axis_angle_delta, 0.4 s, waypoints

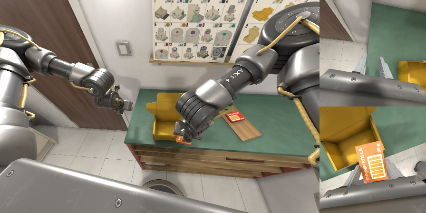R 397 -60 137, 29 -1 -96, -4 -100 0, 69. L 506 279 138, 51 0 -86, 0 -100 1, 35. Base. Camera 143 15 626, 64 12 -76, 19 -98 0

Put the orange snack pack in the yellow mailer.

right position: -1.2 8.6 0.0; rotation: 0.04 -0.02 1.00 10.2; gripper: 6.5
left position: 0.0 0.0 0.0
base: 0.0 0.0 0.0
